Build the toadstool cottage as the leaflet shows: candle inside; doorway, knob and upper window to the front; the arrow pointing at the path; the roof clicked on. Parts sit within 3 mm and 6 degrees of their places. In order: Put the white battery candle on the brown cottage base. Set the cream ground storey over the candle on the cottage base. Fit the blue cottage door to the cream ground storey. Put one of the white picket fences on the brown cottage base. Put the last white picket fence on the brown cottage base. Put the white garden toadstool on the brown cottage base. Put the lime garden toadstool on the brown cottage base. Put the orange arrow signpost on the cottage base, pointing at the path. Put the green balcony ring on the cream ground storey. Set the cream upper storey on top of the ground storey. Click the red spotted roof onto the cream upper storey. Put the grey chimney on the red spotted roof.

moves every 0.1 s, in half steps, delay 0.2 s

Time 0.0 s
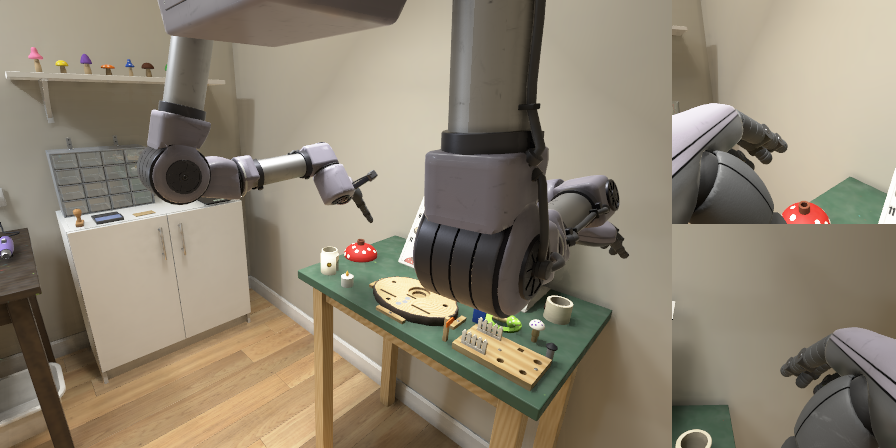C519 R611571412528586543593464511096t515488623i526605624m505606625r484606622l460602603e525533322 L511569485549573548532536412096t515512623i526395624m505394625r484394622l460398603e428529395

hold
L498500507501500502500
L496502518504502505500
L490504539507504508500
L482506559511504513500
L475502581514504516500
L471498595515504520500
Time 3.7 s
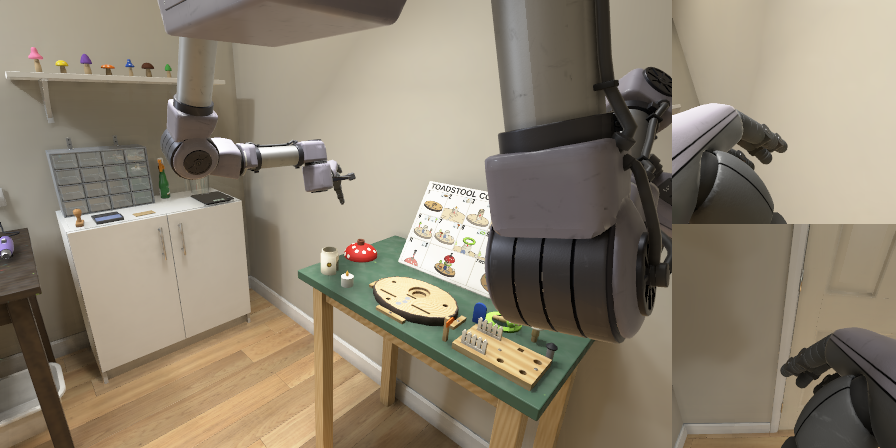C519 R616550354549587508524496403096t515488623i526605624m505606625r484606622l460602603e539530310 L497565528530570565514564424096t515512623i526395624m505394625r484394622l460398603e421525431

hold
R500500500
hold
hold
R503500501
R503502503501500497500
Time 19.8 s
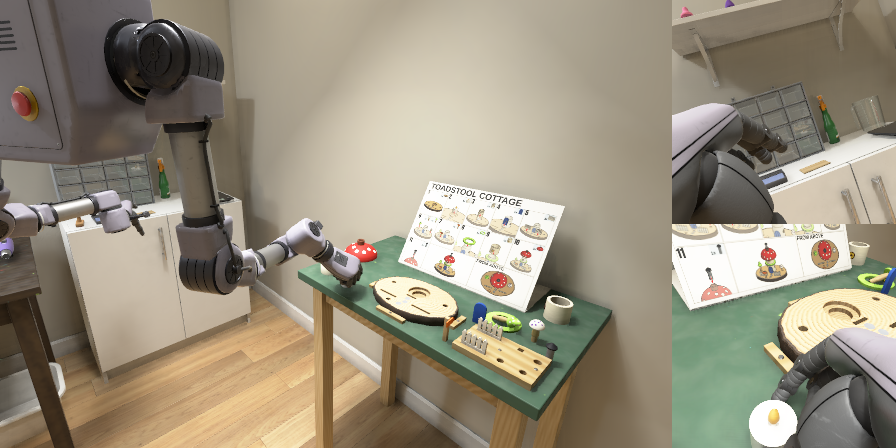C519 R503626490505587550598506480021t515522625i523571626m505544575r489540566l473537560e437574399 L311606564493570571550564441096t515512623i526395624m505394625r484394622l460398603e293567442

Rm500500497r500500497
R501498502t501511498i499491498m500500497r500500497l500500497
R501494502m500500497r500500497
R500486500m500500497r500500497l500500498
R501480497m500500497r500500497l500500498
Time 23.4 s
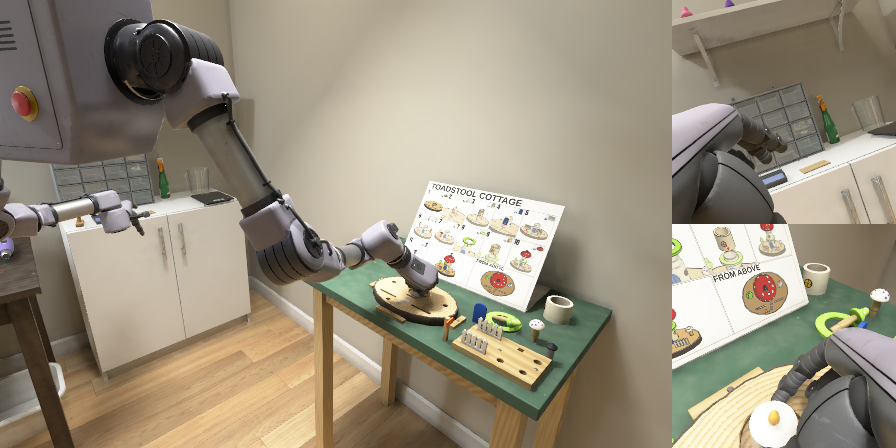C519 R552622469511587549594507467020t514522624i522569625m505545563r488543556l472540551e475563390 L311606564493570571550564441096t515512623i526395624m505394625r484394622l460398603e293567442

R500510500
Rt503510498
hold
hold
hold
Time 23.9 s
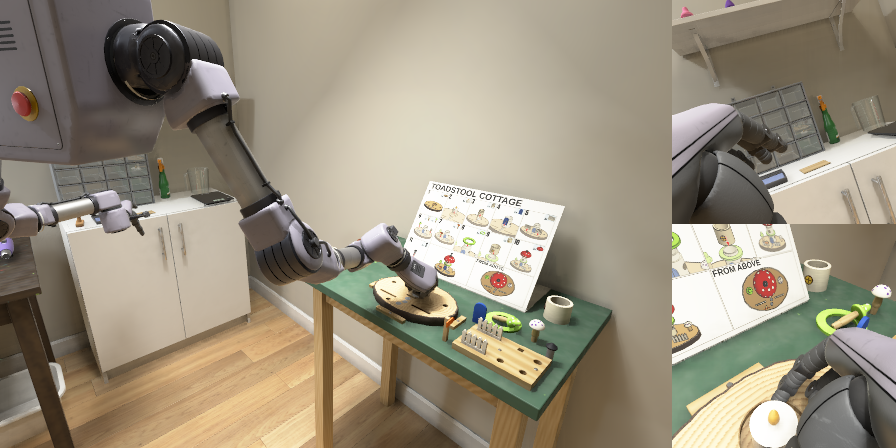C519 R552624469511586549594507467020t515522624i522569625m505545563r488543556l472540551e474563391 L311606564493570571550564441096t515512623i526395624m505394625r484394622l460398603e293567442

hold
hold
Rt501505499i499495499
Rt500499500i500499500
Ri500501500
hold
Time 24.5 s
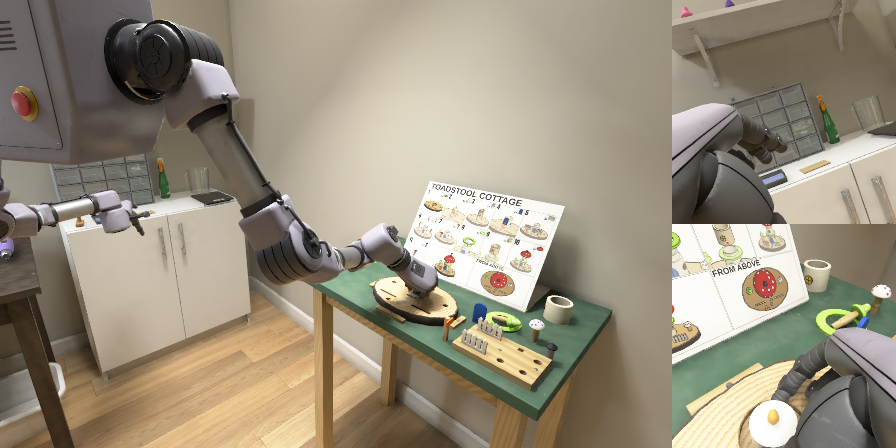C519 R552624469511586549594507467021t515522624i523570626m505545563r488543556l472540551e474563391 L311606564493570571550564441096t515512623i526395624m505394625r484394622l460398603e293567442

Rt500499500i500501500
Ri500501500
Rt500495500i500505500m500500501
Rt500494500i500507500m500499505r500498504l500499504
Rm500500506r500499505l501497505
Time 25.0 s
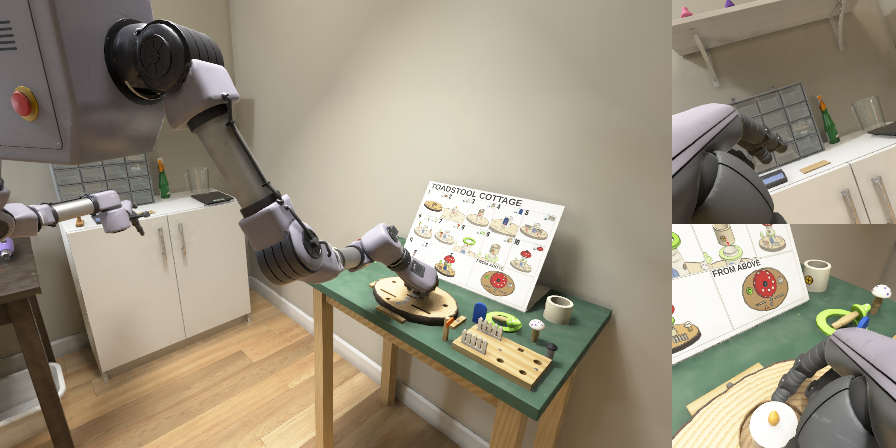C519 R552624469511586549594507467025t515519624i523573626m505545563r488543556l472540551e474563391 L311606564493570571550564441096t515512623i526395624m505394625r484394622l460398603e293567442

Rm500500506r500499505l501498506
Rm500500506r500499505l500499504
Rm500499505r500499505l500500503
R499498498r500499504l500500502
R499494498
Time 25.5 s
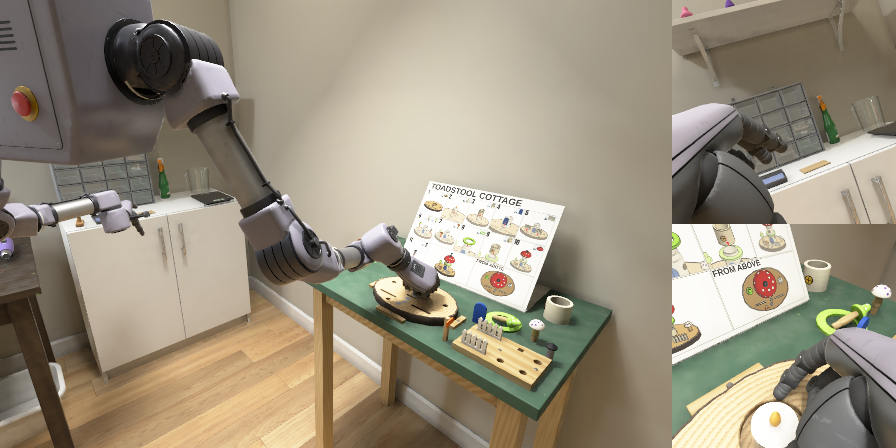C519 R552624469511586549594507467032t515514624i523578626m505544572r489541564l473538558e474563391 L311606564493570571550564441096t515512623i526395624m505394625r484394622l460398603e293567442

R499484496m500500501l500500501
R500472494
R499462492
R499458490
R497462492
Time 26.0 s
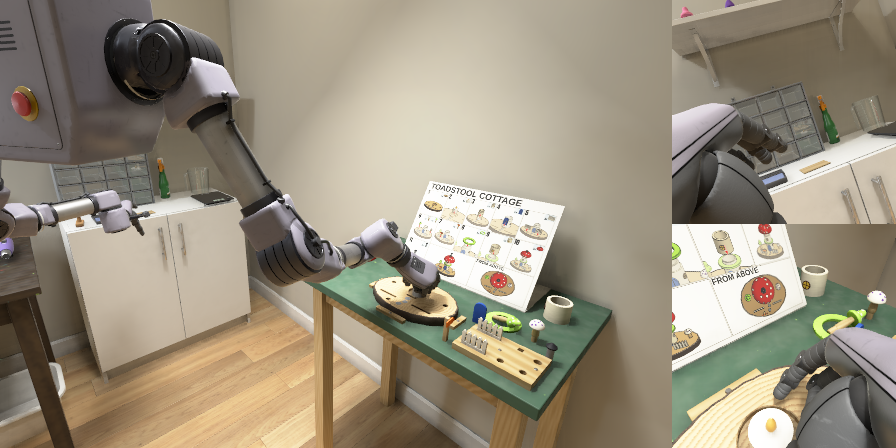C519 R552619468511586549594507467032t515514624i523578626m505543574r489540566l473538559e476562387 L311606564494570571550564441096t515512623i526395624m505394625r484394622l460398603e293567442

R498470494
R499480496
hold
hold
hold
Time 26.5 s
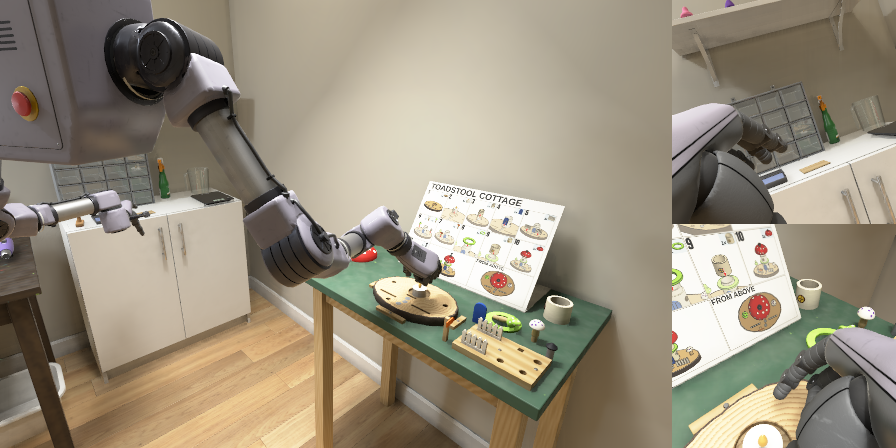C519 R552612467511586549594507467032t515514624i523578626m505543574r489540566l473538559e479559382 L311606564493570571550564441096t515512623i526395624m505394625r484394622l460398603e293567442

hold
hold
R502500499
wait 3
R494496506500494500500t500497500i500504500
R484492516500486500500t500493500i500507500
R470486529498470501500
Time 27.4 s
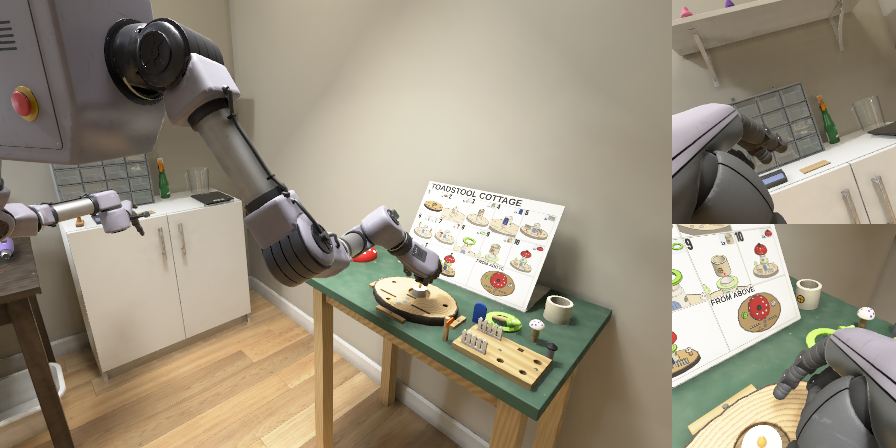C519 R551612467510586549595507469033t515514624i523579626m505543574r489540566l473538559e479559382 L311606564493570571550564441096t515512623i526395624m505394625r484394622l460398603e293567442

R459482540497456499500
R449478549497444499500
R443478556497434499500
R439478561497428499500
R439480563497426499500
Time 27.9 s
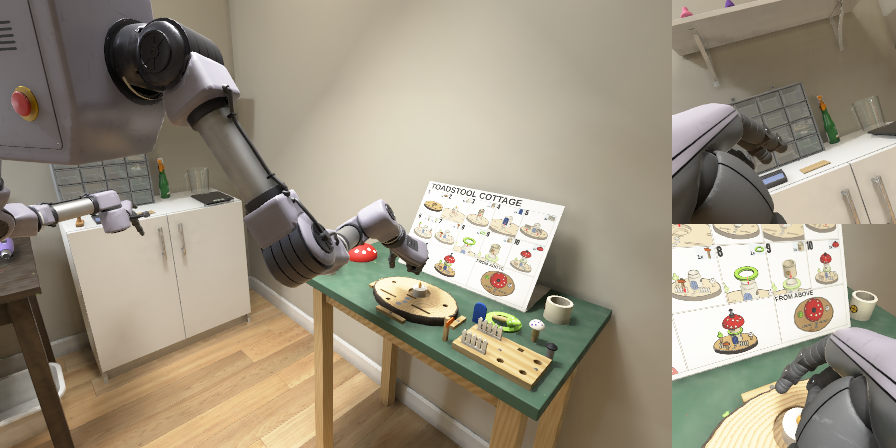C519 R540608477491588547600506508042t515507624i524585626m505543574r489540566l473538559e480558380 L311606564493570571550564441096t515512623i526395624m505394625r484394622l460398603e293567442

R439482563497428499500
R438480564497426499500
R436482565497426499500
R436484565499428498500
R434486565499428498500
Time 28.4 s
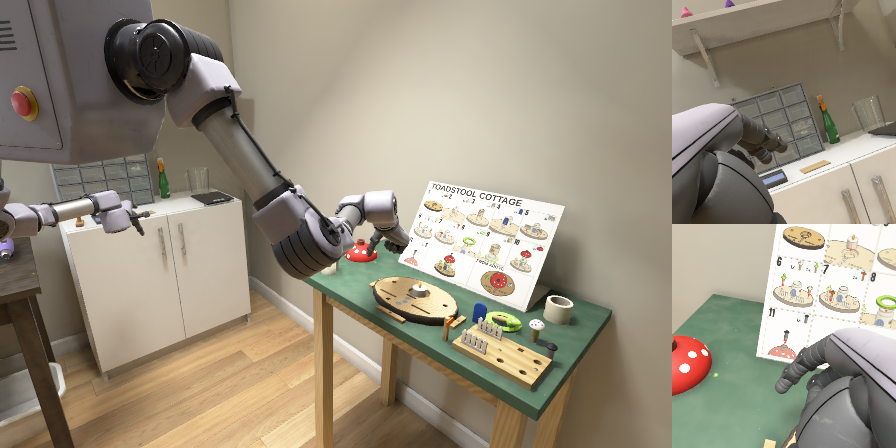C519 R524603493467589531575505566042t515507624i524585626m505543574r489540566l473538559e483557389 L311606564493570571550564441096t515512623i526395624m505394625r484394622l460398603e293567442

R432486566499430496500
R437486562499438498500
R443490556499448498500
R457494540499464498500
R469498528500478500500
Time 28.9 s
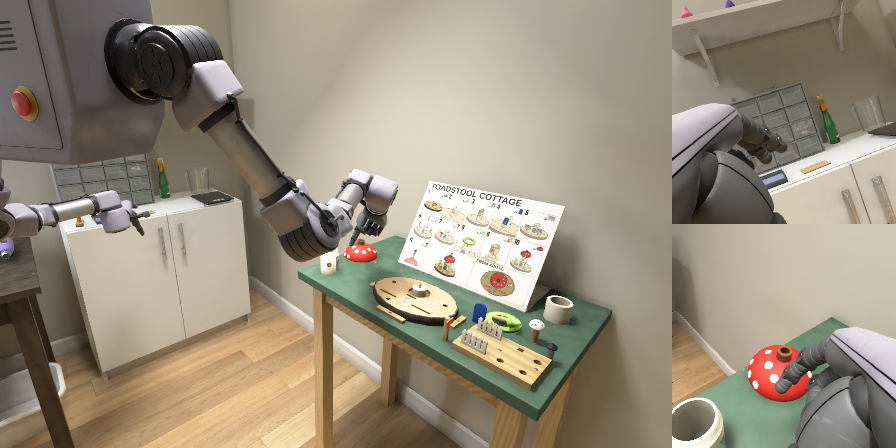C519 R508600508458590509529504596042t515507624i524585626m505543574r489540566l473538559e481559410 L311606564493570571550564441096t515512623i526395624m505394625r484394622l460398603e293567442

R486500513500490500500 L499500498
R495500504
hold
hold
R496504501
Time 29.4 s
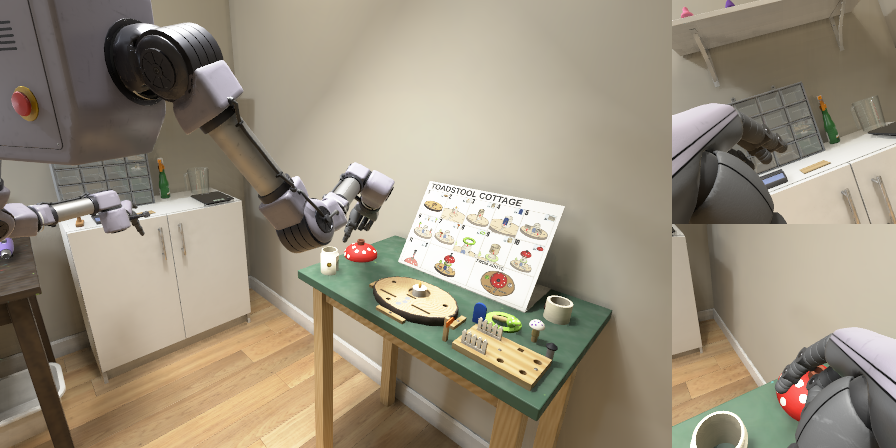C519 R503600512458591505519504598042t515507624i524585626m505543574r489540566l473538559e479560416 L311606564493570571550564441096t515512623i526395624m505394625r484394622l460398603e293567442

R488512502
R478522503
R470530504
R463536504
R461542505
R465540504
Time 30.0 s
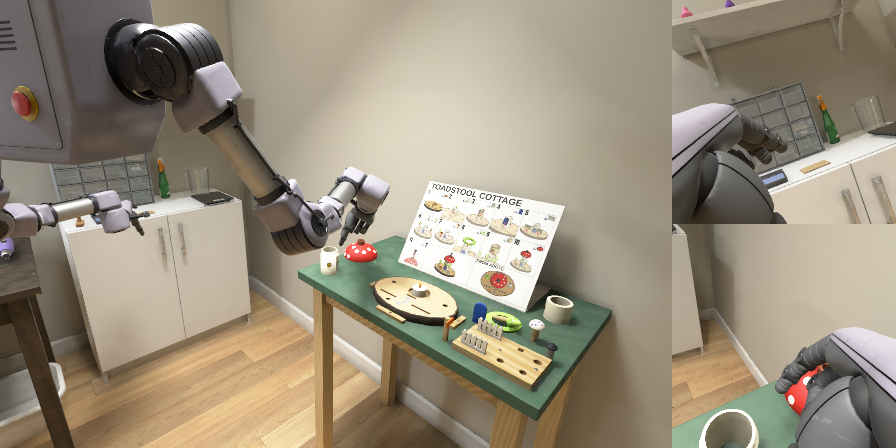C519 R499604513458591505519504598042t515507624i524585626m505543574r489540566l473538559e474563416 L311606564493570571550564441096t515512623i526395624m505394625r484394622l460398603e293567442

R473534503
R484526501
R488520502
R494514500
R496508499
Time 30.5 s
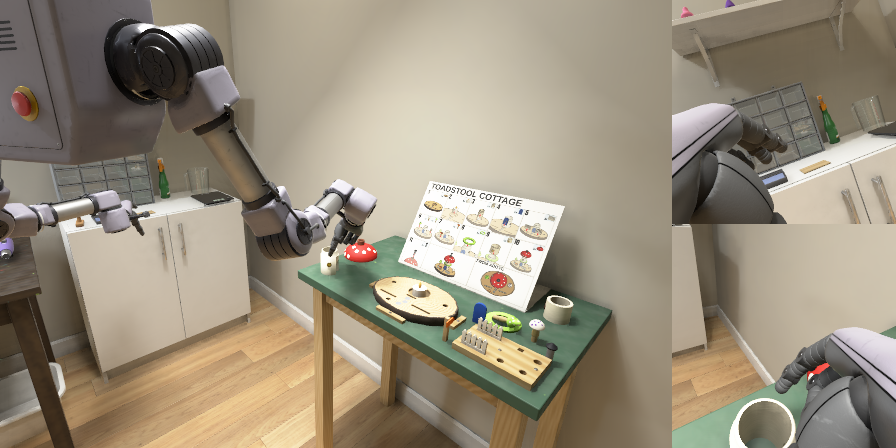C519 R492613514458591505519504598042t515507624i524585626m505543574r489540566l473538559e468565417 L311606564493570571550564441096t515512623i526395624m505394625r484394622l460398603e293567442

R498504501
hold
hold
hold
Rt500503500i500499500
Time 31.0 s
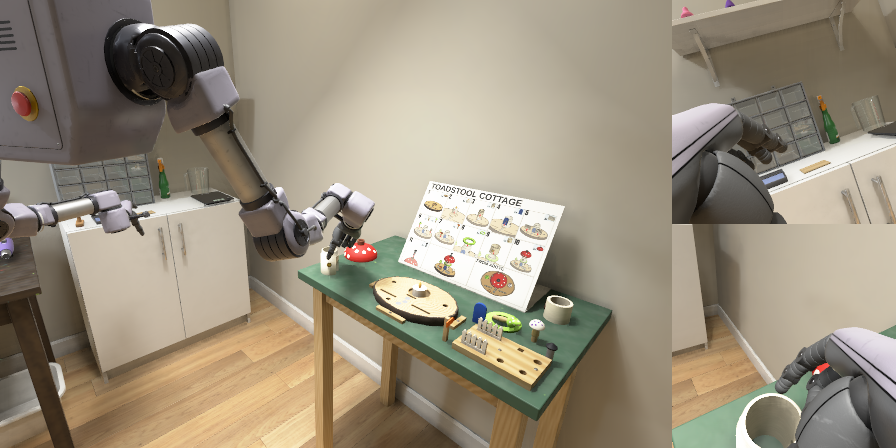C519 R491615514458591505519504598042t515507624i524585626m505543574r489540566l473538559e467566418 L311606564493570571550564441096t515512623i526395624m505394625r484394622l460398603e293567442

Rt500507500i499495500
Rt500510500i499492500
Rt500511500i499490500
Rt500509500i499490500
Rt500496500i500499500
Rt501502500i500495499m500500499l500500499
Rt501508499i499490498m500500497r500500497l500500497
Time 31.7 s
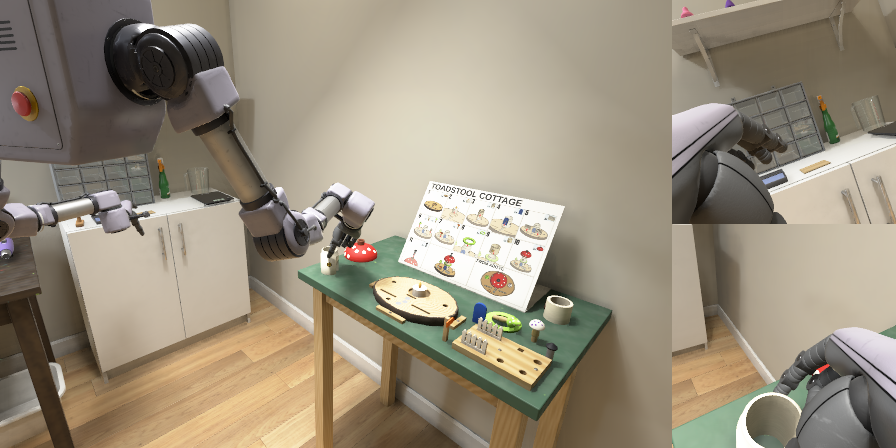C519 R491615514458591505519504598029t514516625i523577626m505543574r489540566l473538559e467566418 L311606564493570571550564441096t515512623i526395624m505394625r484394622l460398603e293567442

Rt501514498i499487497
R500498500i499489498m500500497r500500497
R500494500t502516497i499486497m500500497r500500497l500500498
R500486500m500500497l500500498
R500480500m500500497r500500497l500500498
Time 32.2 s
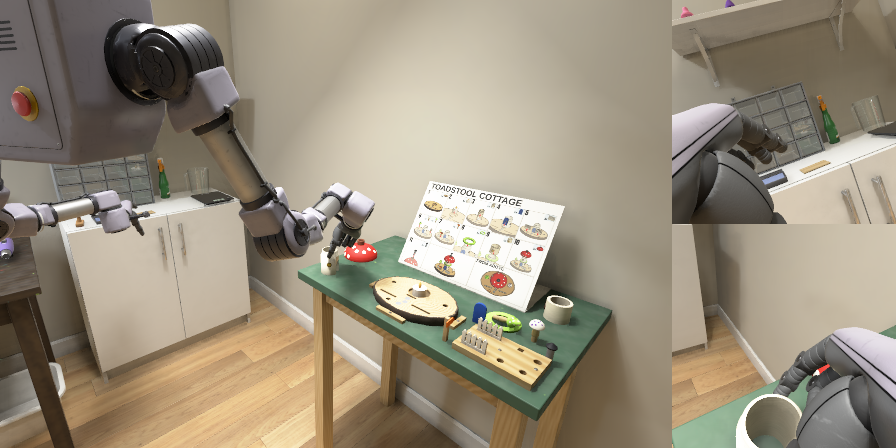C519 R491614514458591505519504598029t514516624i523575625m505544571r489541562l473538556e467566418 L311606564493570571550564441096t515512623i526395624m505394625r484394622l460398603e293567442

R499476498498500501500t503515498m500500497r500501497l500501498
R499476498
R500478500m500500497r500501497l500501498
R500484500
R501492502
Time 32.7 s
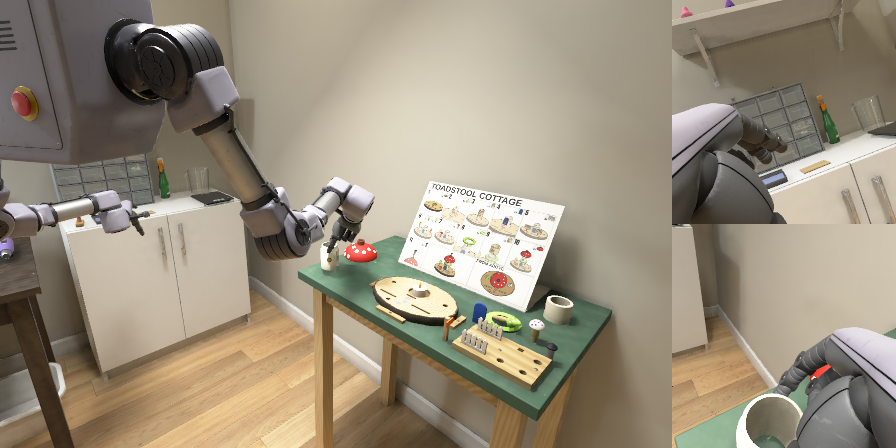C519 R491609514458591504519504598028t514516624i523575625m505544566r488541558l473539553e468565417 L311606564493570571550564441096t515512623i526395624m505394625r484394622l460398603e293567442

Rm500501498r500501499l500501498
hold
hold
R508496493500506500500
R520492485500516500500
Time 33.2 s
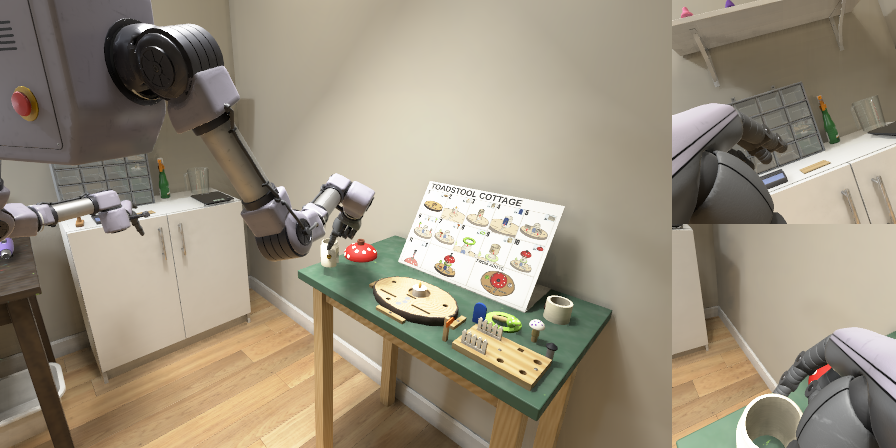C519 R491608514458591504519504598029t514516624i523575625m505545563r488543556l472540551e468565417 L311606564493570571550564441096t515512623i526395624m505394625r484394622l460398603e293567442

R534490471500530500500
R546488463500544500500
R558484454500560500500
R563484451500568500500
R564484448500574500500
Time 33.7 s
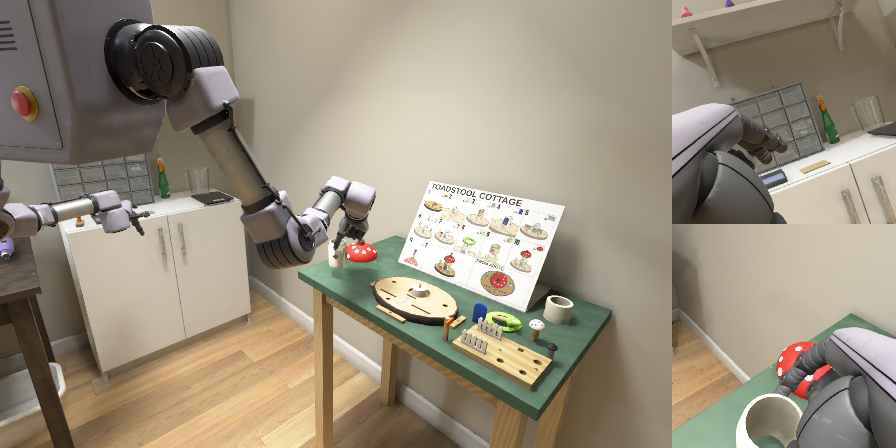C519 R501605507461591517548505588029t514516624i523575625m505545563r488543556l472540551e471566404 L311606564494570571550564441096t515512623i526395624m505394625r484394622l460398603e293567442

R566486447500576500500
R565486450502576499500
R565488450501574497500
R567488449499576498500
R567490449498576501500
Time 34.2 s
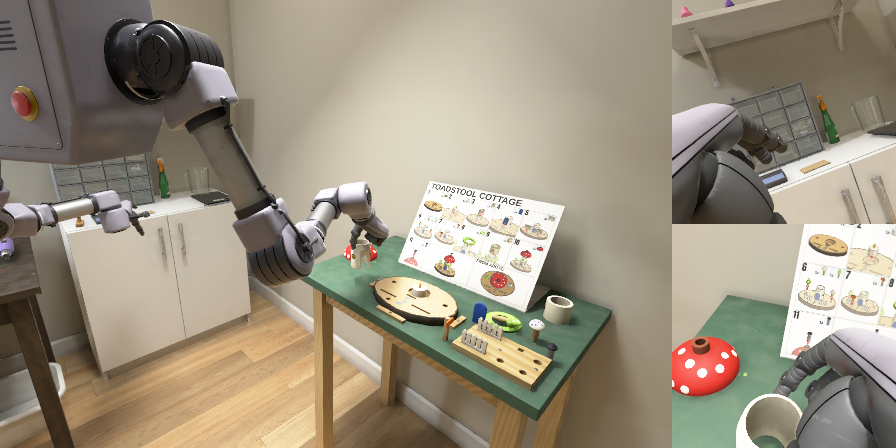C519 R518601494479590538591504541029t514516624i523575625m505545563r488543556l472540551e470565391 L311606564494570571550564441096t515512623i526395624m505394625r484394622l460398603e293567442

R567488449500576500500
R565490450499576498500
R567490449497576499500
R568492451498576501500
R566496454498568501500
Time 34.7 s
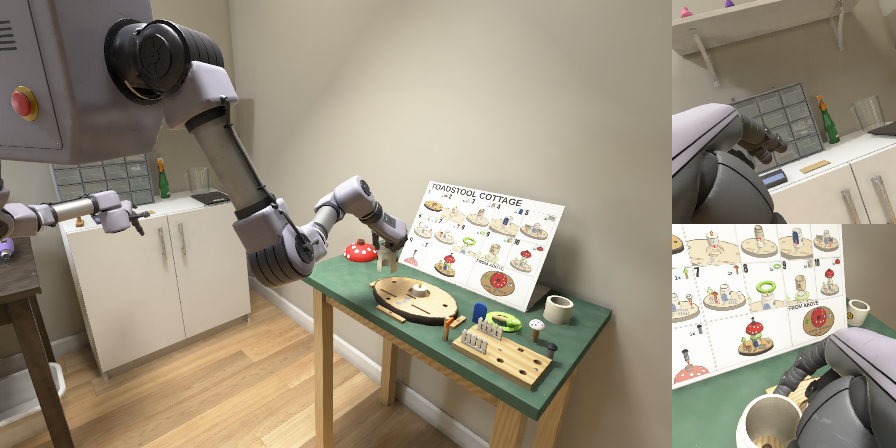C519 R535598481506590543597505476029t514516624i523575625m505545563r488543556l472540551e471565393 L311606564493570571550564441096t515512623i526395624m505394625r484394622l460398603e293567442

R565500454497562499500
R555510462497548499500
R541518471498532501500
R523530481498518501500
R512534492
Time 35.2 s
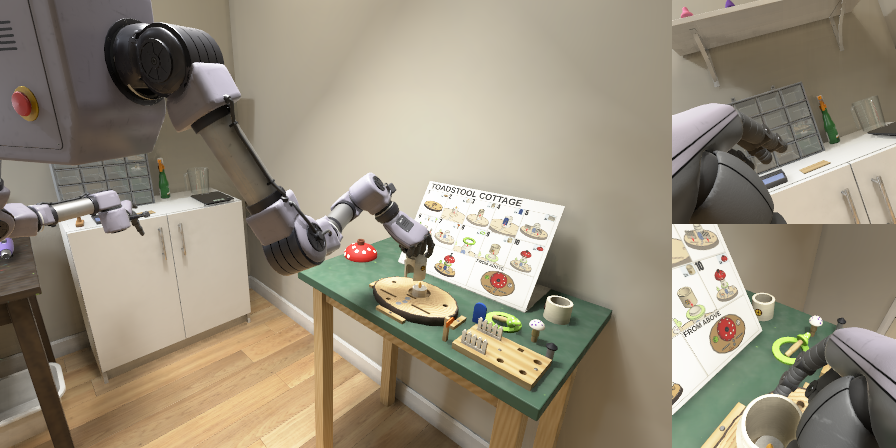C519 R550599470525590536576505435029t514516624i523575625m505545563r488543556l472540551e476563400 L311606564493570571550564441096t515512623i526395624m505394625r484394622l460398603e293567442

R502536499
R500530500
R500522500
R500514500
R500508500
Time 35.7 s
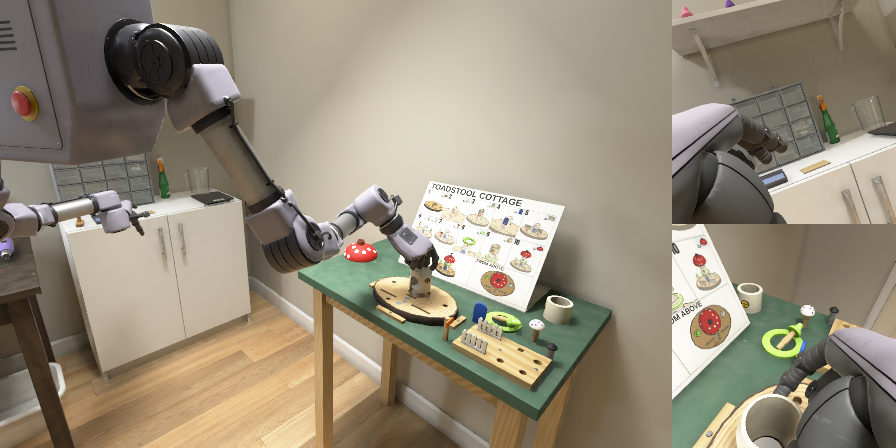C519 R552607469526590534574505432029t514516624i523575625m505545563r488543556l472540551e475564402 L311606564493570571550564441096t515512623i526395624m505394625r484394622l460398603e293567442

hold
hold
hold
R500502500
R500504500
R500508500
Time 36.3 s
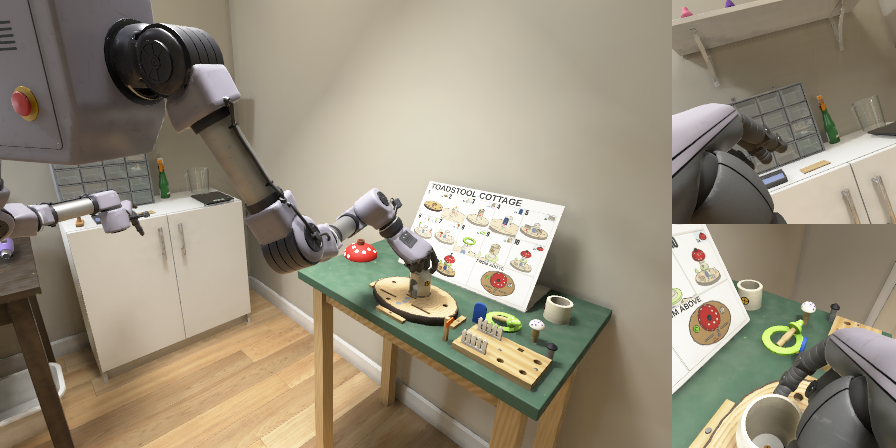C519 R552608469526590534574505432029t514516624i523575625m505545563r488543556l472540551e474564402 L311606564493570571550564441096t515512623i526395624m505394625r484394622l460398603e293567442

R501512502
R500512500
R500508500
hold
hold
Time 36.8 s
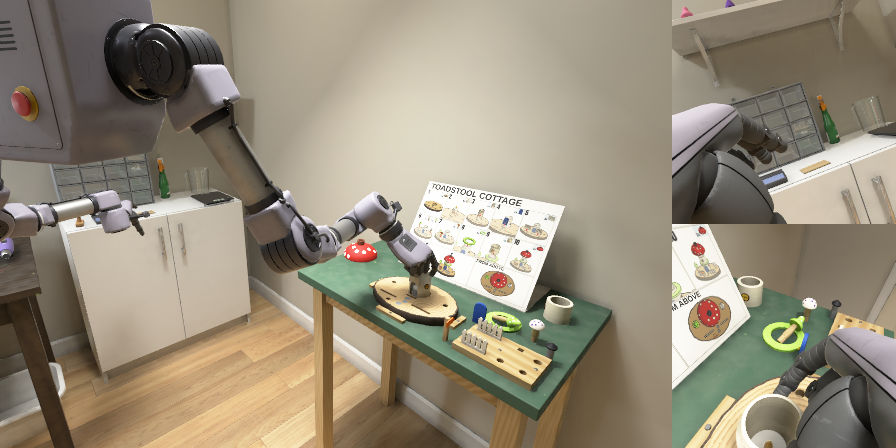C519 R552611469526590534574504432029t514516624i523575625m505545563r488543556l472540551e473564403 L311606564493570571550564441096t515512623i526395624m505394625r484394622l460398603e293567442

hold
Rt501508499i499493499
Rt500499500i500499500
Ri500501500
hold
Rt500499500i500501500
Ri500501500
Rt500495500i500505500m500500501
Rt501495500i501506500m500499505r500498505l500499504
Rt501496500m500498507r500499505l500499505
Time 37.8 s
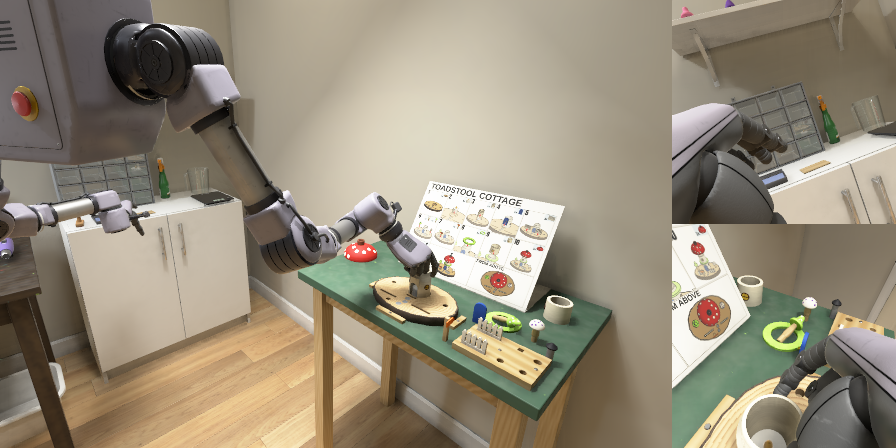C519 R552611469526590534574505432034t514513624i523578625m505545563r488543556l472540551e473564403 L311606564493570571550564441096t515512623i526395624m505394625r484394622l460398603e293567442

Rm500499507r500499505l500499505
Rm500500506r500499505l500499505
Rr500499505
R498498501r500499504l500499503
R497494499m500500501
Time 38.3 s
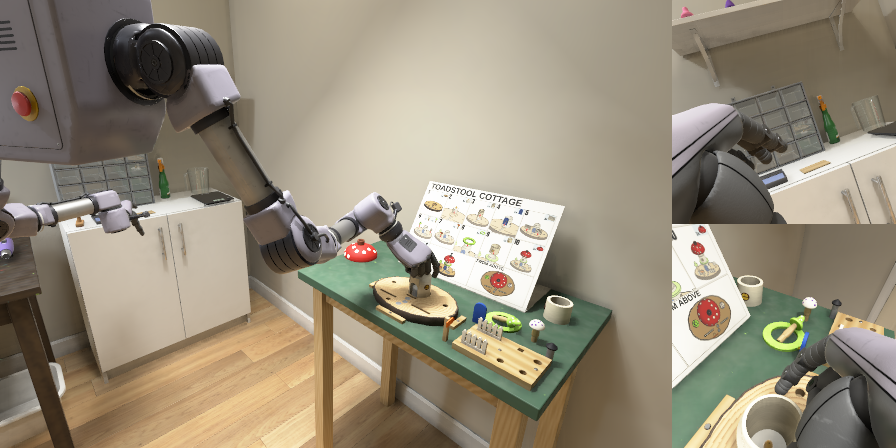C519 R552611469526590534574505432039t515509624i524583625m505543573r489540564l473538558e473564403 L311606564493570571550564441096t515512623i526395624m505394625r484394622l460398603e293567442

R497484497m500500501
R498472494
R497462492499496503500
R498456488496490506500
R499458484490480514500
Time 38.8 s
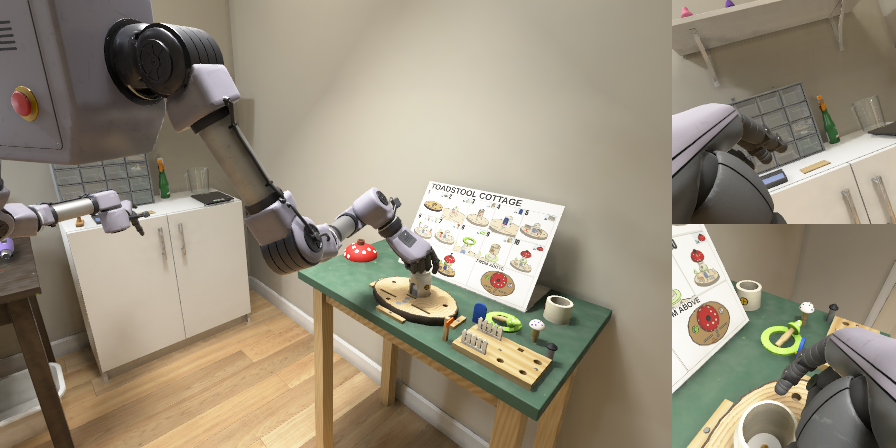C519 R551605468525591534574505433040t515509624i524583625m505543574r489540566l473538559e475563400 L311606564493570571550564441096t515512623i526395624m505394625r484394622l460398603e293567442

R500466481484468520500
R502478480480456528500
R504490482478446533500
R507496483479442537500
R507498483481438536500
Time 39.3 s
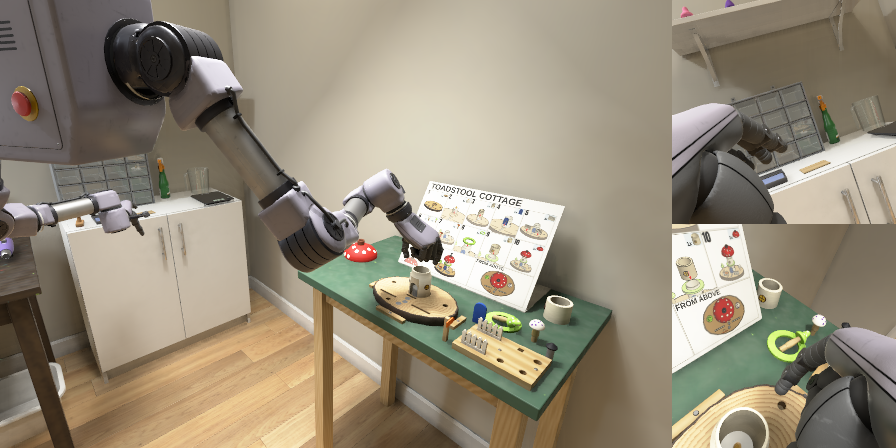C519 R550599463498597525589513457040t515509624i524583625m505543574r489540566l473538559e487555390 L311606564494570571550564441096t515512623i526395624m505394625r484394622l460398603e293567442

R505500483487436534500
R502504482490436533500
R502504482495434534500
R503504484500434532500
R502504482507432527500
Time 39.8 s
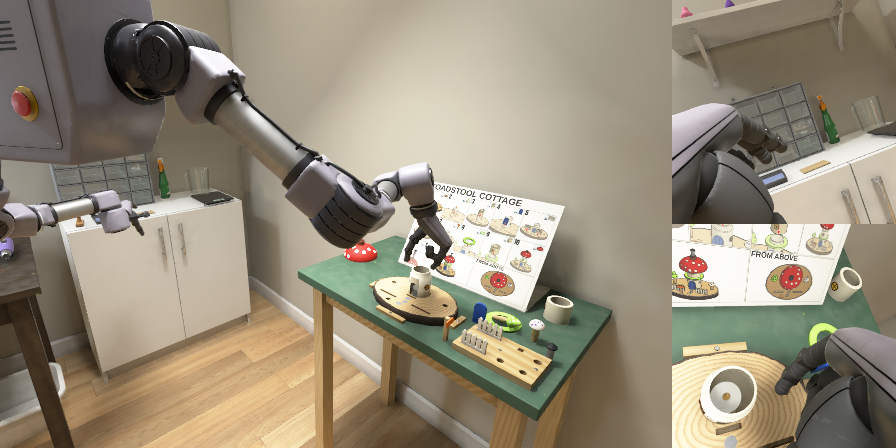C519 R549599458461592501592539507040t515509624i524583625m505543574r489540566l473538559e500541386 L311606564494570571550564441096t515512623i526395624m505394625r484394622l460398603e293567442

R501504478512432523500
R498504477520432521500
R498506477525434517500
R497506473531436510500
R496506470535438505500
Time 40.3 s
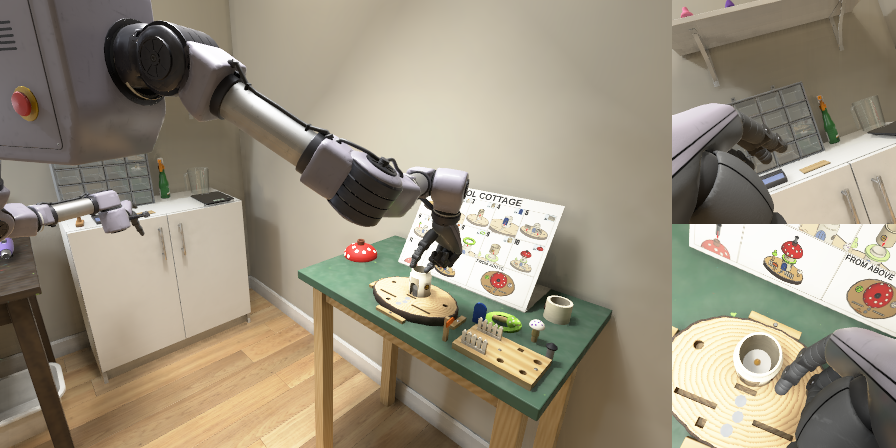C519 R549600452448584484562550561040t515509624i524583625m505543574r489540566l473538559e506532384 L311606564494570571550564441096t515512623i526395624m505394625r484394622l460398603e293567442

R495506468541442496500
R495508466545446489500
R494510464543454485500
R493512467536464483500
R493510473528474484500
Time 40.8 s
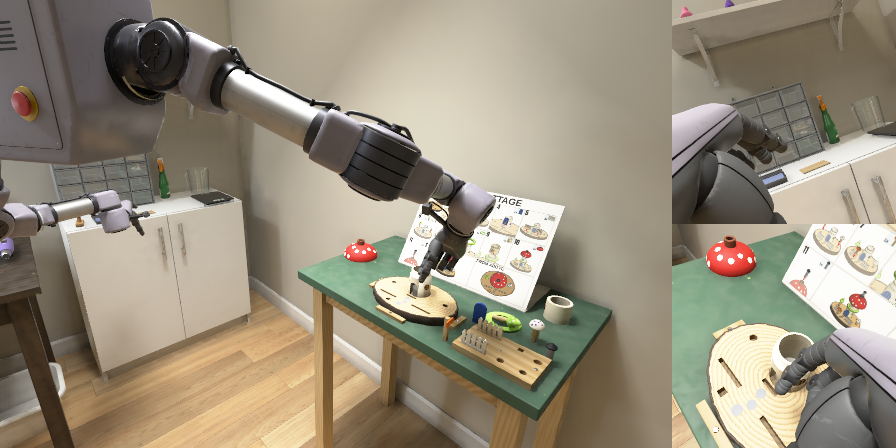C519 R548602445460591491523520595040t515509624i524583625m505543574r489540566l473538559e510519375 L311606564494570571550564441096t515512623i526395624m505394625r484394622l460398603e293567442

R495508479519484489500
R498506488513490494500
R498504494
hold
hold
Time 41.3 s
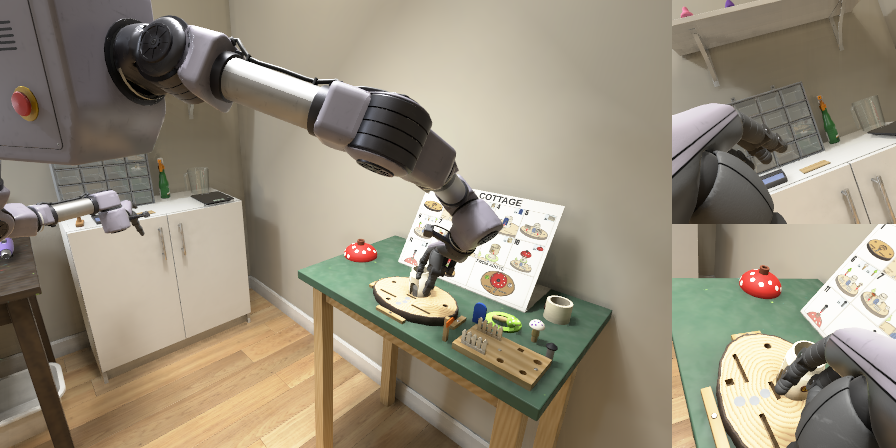C519 R547604441470595501510502599040t515509624i524583625m505543574r489540566l473538559e511512372 L311606564493570571550564441096t515512623i526395624m505394625r484394622l460398603e293567442

hold
B502497500
B508489500
B517477500
B526465501
B533457501
